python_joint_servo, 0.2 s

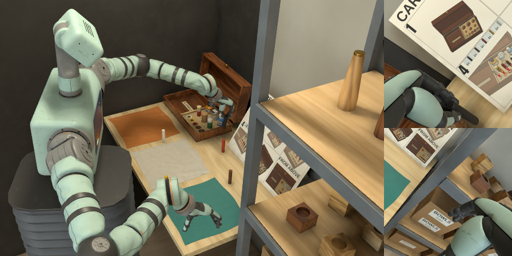R joints 34 81 -44 135 63 -73 81, 400 -259 202, 0 0 -100, 99 17 0, 81, tips 13 -10 103, 18 89 104, 3 90 105. L joints 40 64 -43 85 61 -65 69, 563 414 135, 0 0 -100, -95 -30 0, 4, tips 11 -29 104, 19 -48 107, 4 -43 103. Torso joints 297. Base. Camera 313 -1149 1218, 5 81 -59, 100 -6 0
right.servo_j([0.595, 1.413, -0.764, 2.362, 1.106, -1.279, 1.419])
right.gripper.move(0.081)
right.move_thumb(0.013, -0.010, 0.103)
right.move_index(0.018, 0.089, 0.104)
right.move_middle(0.003, 0.090, 0.105)
left.servo_j([0.698, 1.124, -0.749, 1.486, 1.071, -1.139, 1.212])
left.gripper.move(0.004)
left.move_thumb(0.011, -0.029, 0.104)
left.move_index(0.019, -0.048, 0.107)
left.move_middle(0.004, -0.043, 0.103)
torso.move(0.297)
base.move(0.000, 0.000, 0.000)

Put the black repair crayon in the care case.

right.servo_j([0.596, 1.412, -0.764, 2.361, 1.106, -1.279, 1.419])
left.servo_j([0.609, 1.200, -0.732, 1.664, 1.042, -1.158, 1.303])
left.gripper.move(0.000)
left.move_thumb(0.016, -0.041, 0.101)
left.move_index(0.017, -0.035, 0.101)
left.move_middle(0.004, -0.042, 0.103)
